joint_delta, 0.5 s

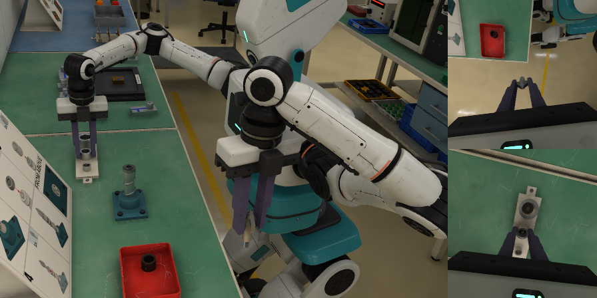R joints 111 51 -108 94 -77 88 -45, 489 -292 29, 0 0 -100, -100 8 0, 30. L joints 164 65 -124 108 -51 115 137, 306 346 239, -1 1 -100, -100 -8 0, 29. Torso joints 197. Base. Camera 631 879 747, -38 -77 -51, -92 39 9

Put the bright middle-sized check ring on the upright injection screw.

R582468528452562594493470 L500500500499500501500471 B500500500
